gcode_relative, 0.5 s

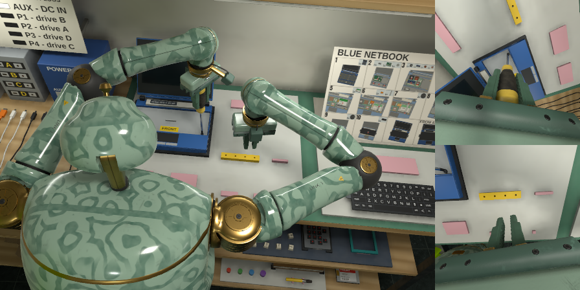R 411 -271 972, 5 1 -100, 17 -99 0, 13. L 515 -120 1022, 1 0 -100, -78 63 -1, 29. Base. Camera -251 -205 1842, 60 2 -80, 8 -100 3

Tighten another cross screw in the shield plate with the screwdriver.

T2 G91 G1 X-5.8 Y-0.2 Z0.1 A-0.4 B0.0 C55.5 S0.3
